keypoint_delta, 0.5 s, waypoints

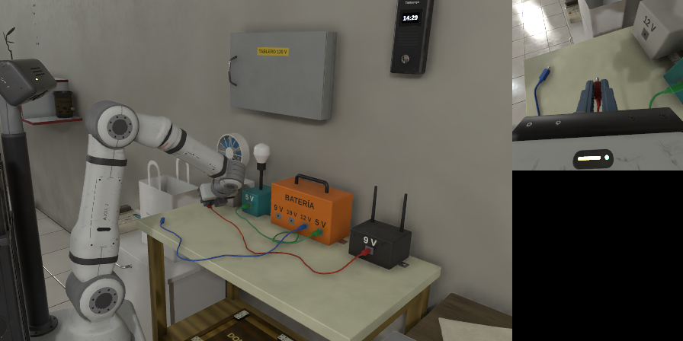R -145 476 1306, -38 62 69, 88 0 48, 11. Camera 551, 1 27 96, 100 -2 0

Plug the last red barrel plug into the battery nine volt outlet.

R529493461616498541602498508
